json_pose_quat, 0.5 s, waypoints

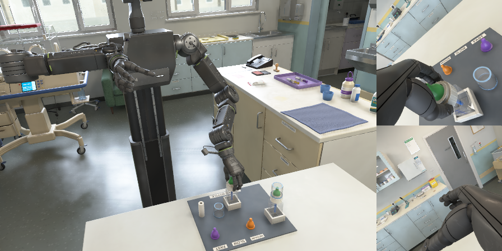R 527 -91 594, 70 65 -29, 70 -71 7, 81, tips 13 -10 103, 18 89 104, 3 90 105, -11 90 102, -24 88 86. L 512 199 109, 0 1 -100, -99 -12 0, 35, tips 13 -16 104, 20 -63 105, 5 -62 105, -8 -34 52, -17 -33 47. Base. Camera 1230 -202 780, -85 28 -44, 35 93 -7
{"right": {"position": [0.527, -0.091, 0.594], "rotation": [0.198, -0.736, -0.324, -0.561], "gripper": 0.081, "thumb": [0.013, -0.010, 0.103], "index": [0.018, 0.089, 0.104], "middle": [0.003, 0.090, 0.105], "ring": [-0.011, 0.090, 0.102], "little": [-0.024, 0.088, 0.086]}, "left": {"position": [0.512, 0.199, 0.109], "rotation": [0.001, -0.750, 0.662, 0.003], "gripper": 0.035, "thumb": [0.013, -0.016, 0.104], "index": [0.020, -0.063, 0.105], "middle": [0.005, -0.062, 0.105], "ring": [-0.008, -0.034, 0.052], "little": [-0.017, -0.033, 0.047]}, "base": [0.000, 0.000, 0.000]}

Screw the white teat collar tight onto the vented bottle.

{"right": {"position": [0.528, -0.089, 0.593], "rotation": [0.197, -0.736, -0.324, -0.561]}, "left": {"position": [0.512, 0.202, 0.107], "rotation": [-0.003, -0.312, 0.950, 0.002], "gripper": 0.020, "thumb": [0.014, -0.034, 0.100], "index": [0.019, -0.053, 0.104], "middle": [0.005, -0.053, 0.102], "ring": [-0.008, -0.033, 0.049], "little": [-0.017, -0.033, 0.043]}}
